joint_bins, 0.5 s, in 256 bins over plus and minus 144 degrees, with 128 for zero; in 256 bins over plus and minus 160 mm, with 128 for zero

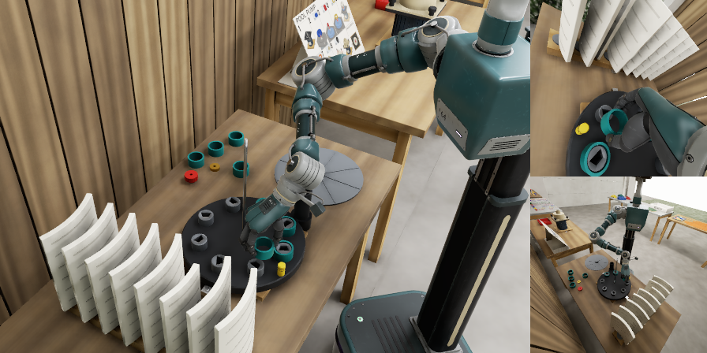R joints 56 32 -88 104 22 -66 71, 514 2 808, 0 0 -100, 98 22 0, 44, tips 15 15 124, 24 74 126, 6 74 125, -10 42 56, -22 42 51. Torso joints 732. Base. Camera 754 883 1801, -20 -74 -64, -97 22 4

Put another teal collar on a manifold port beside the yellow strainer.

129 125 128 123 130 133 123 78 128 128 128 128 128 128 128 128 128 128 128 128 128 128 128 128 128 128 128
